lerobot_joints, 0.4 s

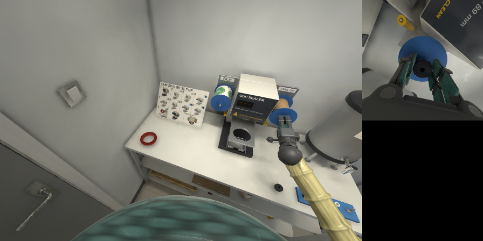R joints 167 133 8 126 -20 43 -46, 690 -528 300, 95 -31 -1, 11 33 94, 39. Torso joints 770. Base. Camera 131 6 840, 70 5 -72, 7 -100 0
{"j1.pos": 167.2, "j2.pos": 133.4, "j3.pos": 7.7, "j4.pos": 126.0, "j5.pos": -20.1, "j6.pos": 42.8, "j7.pos": -46.3, "grip.pos": 35, "t1.pos": 770.3, "forward.pos": 0.0, "left.pos": 0.0, "turn_left.pos": 0.0}

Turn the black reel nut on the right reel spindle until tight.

{"j1.pos": 167.3, "j2.pos": 134.6, "j3.pos": 8.1, "j4.pos": 126.0, "j5.pos": -20.4, "j6.pos": 42.4, "j7.pos": 1.7, "grip.pos": 26, "t1.pos": 770.0, "forward.pos": -0.1, "left.pos": 0.0, "turn_left.pos": 0.0}
